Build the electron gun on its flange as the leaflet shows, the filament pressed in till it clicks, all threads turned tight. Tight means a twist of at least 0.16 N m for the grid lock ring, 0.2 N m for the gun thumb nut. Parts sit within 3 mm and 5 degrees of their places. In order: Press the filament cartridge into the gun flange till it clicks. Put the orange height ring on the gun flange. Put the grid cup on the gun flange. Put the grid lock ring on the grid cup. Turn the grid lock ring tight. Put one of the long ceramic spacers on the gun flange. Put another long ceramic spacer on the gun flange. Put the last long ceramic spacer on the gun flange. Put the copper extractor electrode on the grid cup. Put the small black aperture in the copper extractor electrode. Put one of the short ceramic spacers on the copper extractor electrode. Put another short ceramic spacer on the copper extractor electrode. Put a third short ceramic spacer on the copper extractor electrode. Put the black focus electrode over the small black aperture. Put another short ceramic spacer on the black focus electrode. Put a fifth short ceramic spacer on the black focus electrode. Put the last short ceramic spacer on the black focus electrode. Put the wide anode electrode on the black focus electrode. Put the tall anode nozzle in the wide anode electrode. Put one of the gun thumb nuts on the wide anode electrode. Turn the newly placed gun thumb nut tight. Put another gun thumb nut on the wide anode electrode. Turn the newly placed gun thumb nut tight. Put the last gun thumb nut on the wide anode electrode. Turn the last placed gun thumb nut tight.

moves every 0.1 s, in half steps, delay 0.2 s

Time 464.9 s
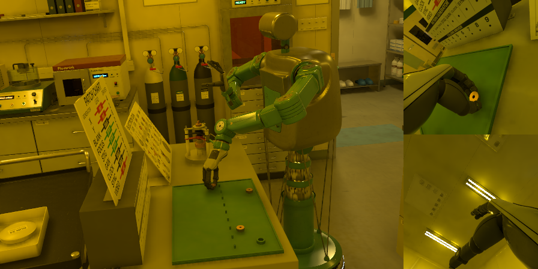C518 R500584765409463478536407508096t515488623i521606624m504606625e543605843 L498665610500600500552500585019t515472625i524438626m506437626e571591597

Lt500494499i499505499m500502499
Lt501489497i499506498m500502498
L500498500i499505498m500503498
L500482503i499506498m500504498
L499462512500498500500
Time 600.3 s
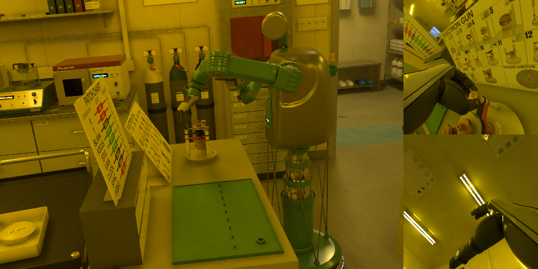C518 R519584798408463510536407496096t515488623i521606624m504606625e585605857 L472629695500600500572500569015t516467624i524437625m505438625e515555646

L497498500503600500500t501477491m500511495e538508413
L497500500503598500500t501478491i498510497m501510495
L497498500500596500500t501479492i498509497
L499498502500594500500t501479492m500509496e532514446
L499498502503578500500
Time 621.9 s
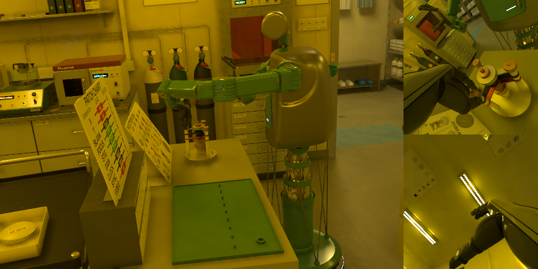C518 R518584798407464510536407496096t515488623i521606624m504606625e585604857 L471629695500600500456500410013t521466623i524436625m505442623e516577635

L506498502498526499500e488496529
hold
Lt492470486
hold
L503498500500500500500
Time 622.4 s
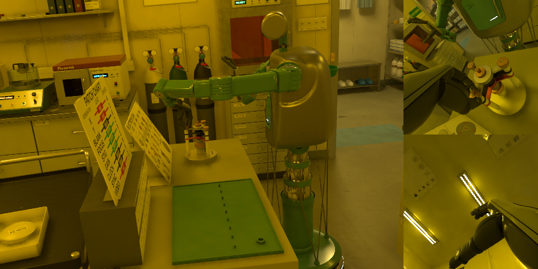C518 R518584798407464510536407496096t515488623i521606624m504606625e585604857 L471629695500600500443500418013t520467623i524436625m505441623e513577640

hold
hold
L502500501t493470486
hold
L500500500500500500500
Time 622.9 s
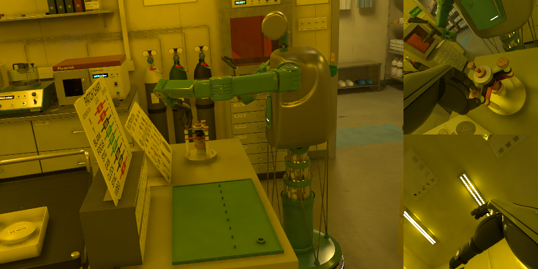C518 R519584798407463510536407496096t515488623i521606624m504606625e585604857 L471629694500600500443500418013t516466623i524436625m505440624e514577640

hold
hold
hold
L503498502500496500500t497480492i498512496m500507497
L505498504500490500500t499495498i499503499m500502499
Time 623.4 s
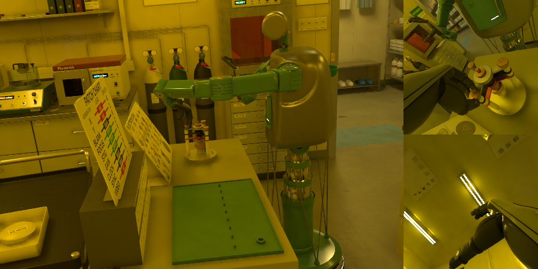C518 R519584798407463510536407496096t515488623i521606624m504606625e585604857 L471629694500600500444500417014t514466623i524436625m506439624e514577640

L505496504500486500500t501500500i500499500m500499500
L503494502500484500500t501501500i500498500m500498500
L502492501500486500500i500497500m500498500
L502492501500488500500t500500499i500497500m500497500
L502494501500480500500t500505499i500495500m500494500
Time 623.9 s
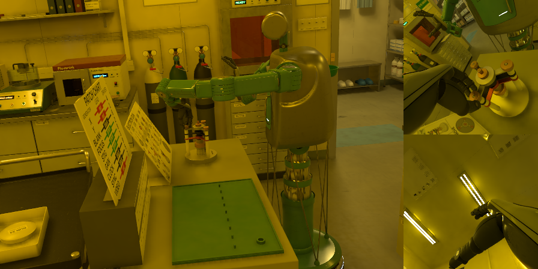C518 R519584798407463510536407496096t515488623i521606624m504606625e585604857 L471628695500600500455500411020t514471624i525434625m505437624e515577636

L500496500500466500500t501506500m501495501
L498498499500452500500t501506501i499499501m501496501e523490457
L501500498500440500500t501502501i499500501
L501502498502434501500
L500502500502436501500e531480458
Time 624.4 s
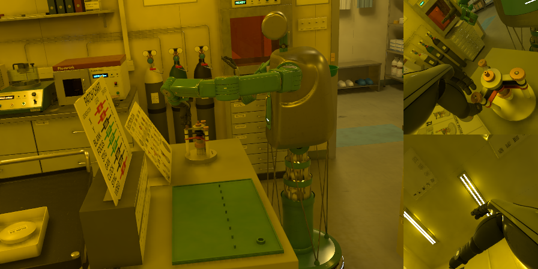C518 R519584798407463510536407496096t515488623i521606624m504606625e585605857 L471628695500600499489499401032t515477624i524430626m506431625e520575627

L500504500500446500500
L500508500500460500500
L500508500500478500500
hold
hold
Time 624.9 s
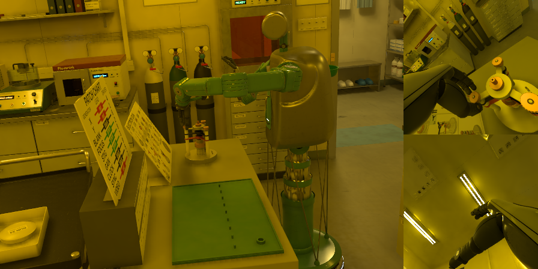C518 R519584798407463510536407496096t515488623i521606624m504606625e585604857 L472629695500600500531500405031t515476624i524430626m506431625e525571620

hold
Lt500494500i500507499m500505500
L501498498t500488500m500511500
Li500506500
Lt500499500i500504500m500505500
Lt501489496i499506498m500505497
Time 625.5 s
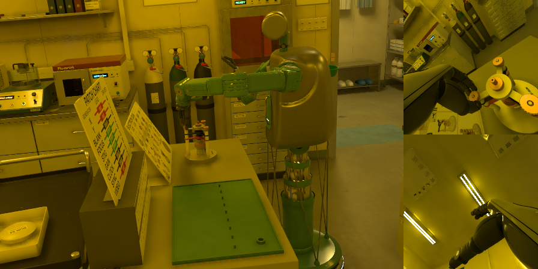C518 R519584798407463510536407496096t515488623i521606624m504606625e585604857 L472629695500600500531500405018t515470625i524436625m506437626e526571620

Lt503475490i498511496m499511494
L503500500503512500500t504465483i497516493m499516491
L502498501503524500500t504467484m499515492
L500498503500528500500t504467485i498517494m500516492
L500498503500528500500
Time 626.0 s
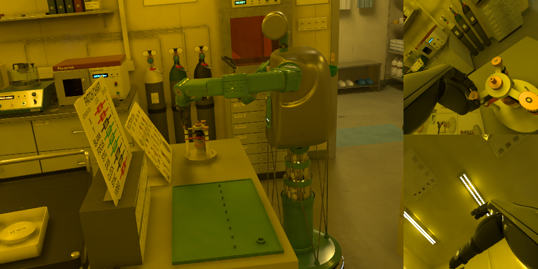C518 R518584798407463510536407496096t515488623i521606624m504606625e585604857 L472629694500600501523501403014t516467624i523437625m506439625e525573620

L503498502500528500500
L503498502500530500500
L506498502500530500500e488498519
L506498502498530499500t497467485m499514493
L506498502498530499500
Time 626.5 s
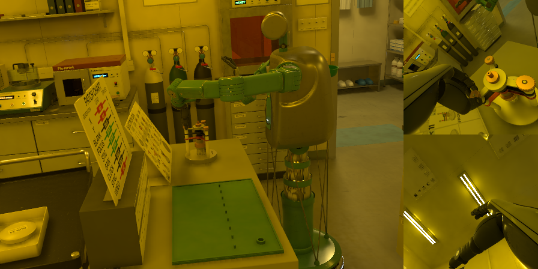C518 R518584798407464510536407496096t515488623i521606624m504606625e585604857 L471629694500600501498501400013t521467624i525438625m507440624e522575625

L509498502500530500500
L507498501500530500500t493468485m499513494
L504498501500528500500
L503500500498520499500
L500498500500514500500
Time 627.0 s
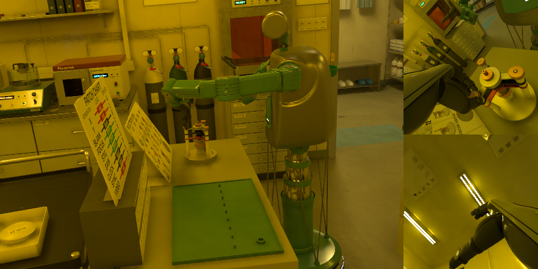C518 R519584798407463510536407496096t515488623i521606624m504606625e585604857 L472629695500600500471500404012t521467624i525440625m505439625e518576630

L499498502500512500500t493468485i497513495m500516493
L499498502500510500500
L499498502500510500500
L499500502500510500500t492469485i497512495m500516492
L499500502499518502500t491470486
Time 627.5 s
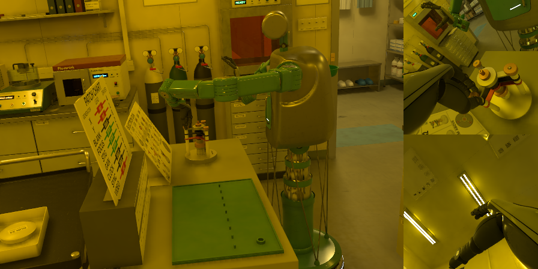C518 R519584798407463510536407496096t515488623i521606624m504606625e585604857 L472629694500600501463501407011t521466624i525441625m505439625e517577633

L498498503499524502500
L498498503500530500500t490471486i497511495
L498498503500530500500
L498498503500520500500t487471486
hold
